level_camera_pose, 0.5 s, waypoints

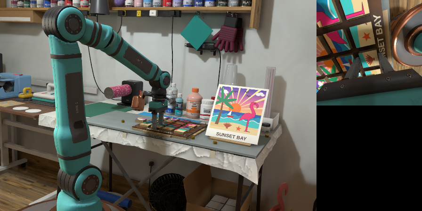R 16 395 1533, 0 100 0, -48 0 -88, 52. Camera 440, 1 19 98, 100 -5 0
R504599633500600500452500412052

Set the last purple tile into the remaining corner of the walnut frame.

R504593633500600500452500412052
